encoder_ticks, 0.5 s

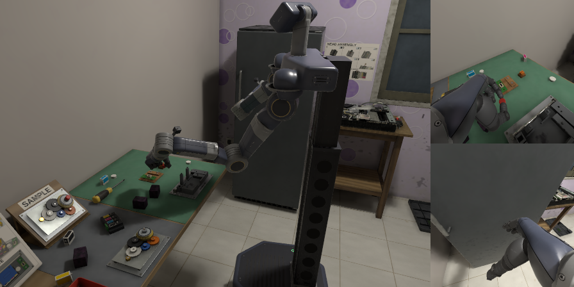R joints 36 50 71 85 -35 -55 31, 180 -765 136, 40 -36 -85, -67 -75 0, 96, tips 15 -12 123, 21 106 124, 4 106 125, -13 107 122, -28 104 102. L joints -8 38 36 76 24 -97 -32, 555 168 113, -18 -43 -88, -92 40 -1, 4, tips 18 -33 106, 18 -59 108, 6 -44 66, -10 -41 60, -21 -41 54. Torso joints 633. Base. Camera 130 1273 733, 16 -90 -40, -98 -18 1
2458,2615,2855,3014,1645,1424,2396,96,15,-12,123,21,106,124,4,106,125,-13,107,122,-28,104,102,1957,2476,2458,2915,2318,941,1679,4,18,-33,106,18,-59,108,6,-44,66,-10,-41,60,-21,-41,54,633,0,0,2048

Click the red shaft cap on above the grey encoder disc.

2459,2616,2854,3013,1645,1424,2397,96,15,-12,123,21,106,124,4,106,125,-13,107,122,-28,104,102,1993,2420,2512,3028,2291,980,1785,0,18,-35,105,19,-55,106,6,-45,66,-10,-41,60,-21,-40,54,633,0,0,2048
